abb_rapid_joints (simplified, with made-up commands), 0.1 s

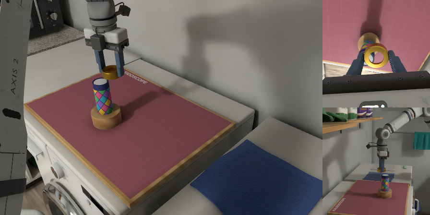R joints -44 37 84 -1 60 24, 501 417 195, 1 -1 -100, 34 -94 1, 54. Torso joints 550. Base. Camera 115 -247 574, 54 63 -56, 74 -67 -4
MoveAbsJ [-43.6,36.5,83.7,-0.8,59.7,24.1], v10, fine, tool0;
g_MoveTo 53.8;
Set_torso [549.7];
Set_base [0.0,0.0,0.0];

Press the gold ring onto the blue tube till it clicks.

MoveAbsJ [-46.3,36.1,85.3,-0.5,58.7,26.7], v300, fine, tool0;
g_MoveTo 40.5;
Set_base [0.1,0.0,0.0];
